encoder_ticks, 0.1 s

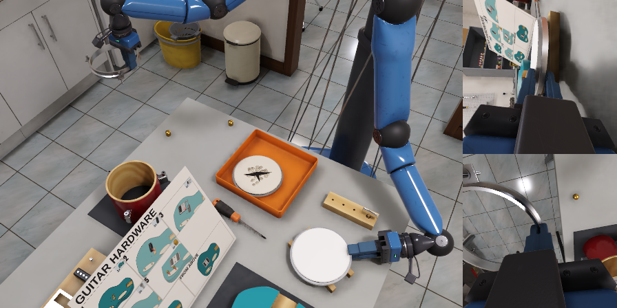R joints 1 57 54 0 -110 145, 715 -225 254, 0 0 -100, -57 82 0, 3. L joints 87 17 55 72 -103 158, 304 570 49, 91 -35 -23, -21 8 -97, 18. Torso joints 725. Base. Camera 761 912 1100, -20 -59 -78, -93 36 -3
2057,2695,2658,2049,791,3694,3,3041,2242,2672,2862,881,3841,18,725,0,0,2048

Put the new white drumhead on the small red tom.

2057,2694,2661,2046,791,3693,0,3047,2256,2629,2896,866,3823,0,725,0,0,2048
